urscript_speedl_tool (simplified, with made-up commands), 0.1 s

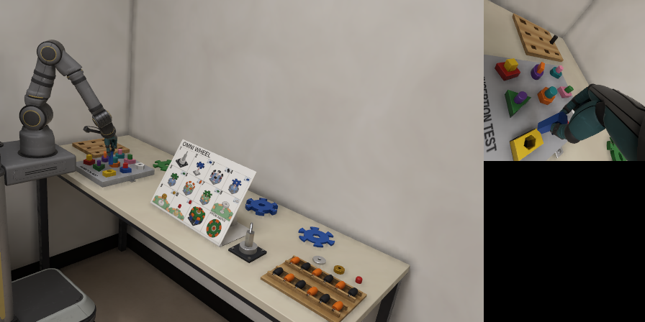R -515 667 1788, 0 100 1, 19 -1 98, 7, tips 13 26 104, 13 54 105, 5 38 53. Base. Camera 1597, 4 33 94, 99 -13 0

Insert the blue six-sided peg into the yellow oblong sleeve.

speedl(in_tool([-0.001, -0.016, 0.023, 0.00, 0.00, 0.00]), a=5)
rq_move(255)
set_thumb([0.000, 0.000, 0.000])
set_index([0.000, 0.000, 0.000])
set_middle([0.000, 0.000, 0.000])
set_base([0.000, 0.000, 0.00])
